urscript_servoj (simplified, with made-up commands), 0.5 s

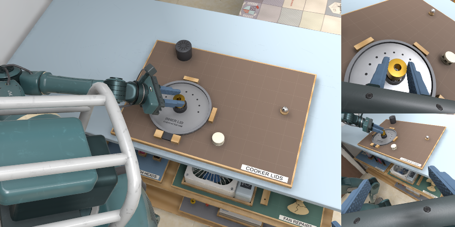R joints -29 54 60 128 -58 86 -41, 302 -320 253, 39 76 -52, 89 -45 1, 110. L joints 29 69 -53 129 -149 38 40, 455 190 75, 69 -43 -58, -52 -85 1, 34. Torso joints 359. Base. Camera 56 -288 1013, 31 42 -85, 68 -72 -10
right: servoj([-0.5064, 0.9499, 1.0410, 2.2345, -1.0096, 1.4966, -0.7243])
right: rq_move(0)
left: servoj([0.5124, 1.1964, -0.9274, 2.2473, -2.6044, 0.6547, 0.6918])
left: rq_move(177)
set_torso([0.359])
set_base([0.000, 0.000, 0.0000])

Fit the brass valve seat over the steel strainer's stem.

left: servoj([0.4816, 1.1804, -0.9299, 2.2265, -2.6434, 0.6344, 0.6987])
left: rq_move(255)
set_base([0.000, 0.000, 0.0001])
